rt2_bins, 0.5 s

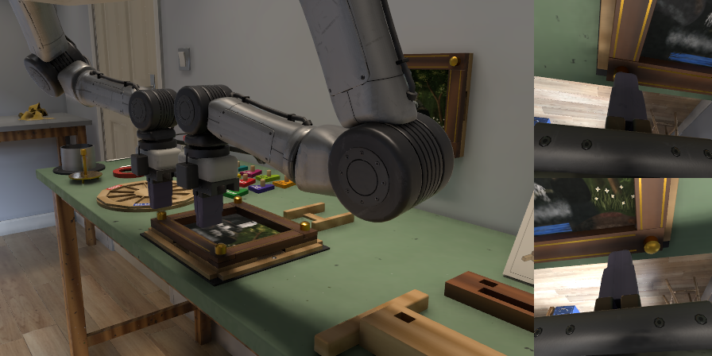R 137 -67 85, 0 0 -100, -35 -94 0, 0. L 210 97 72, 0 0 -100, -41 -91 0, 0. Base. Camera -458 -497 325, 85 47 -23, 48 -88 0

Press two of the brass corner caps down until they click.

0 120 109 113 128 129 117 255 128 128 123 128 128 128 255 128 128 128
